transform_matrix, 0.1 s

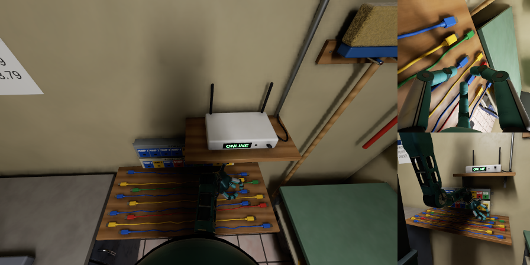R 471 -194 940, -3 -74 -68, -83 -36 42, 30, tips 0 -24 153, 20 12 152, -20 12 152. Base. Camera 110 -2 1733, 68 -2 -73, -3 -100 0
matrix: 0.555 -0.831 -0.027 0.471 -0.574 -0.359 -0.736 -0.194 0.602 0.424 -0.676 0.940; gripper: 0.030; thumb: 0.000 -0.024 0.153; index: 0.020 0.012 0.152; middle: -0.020 0.012 0.152
base: 0.000 0.000 0.000

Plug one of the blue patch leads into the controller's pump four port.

matrix: 0.535 -0.843 -0.052 0.474 -0.598 -0.334 -0.729 -0.207 0.597 0.421 -0.683 0.936; index: 0.019 0.011 0.152; middle: -0.019 0.011 0.152
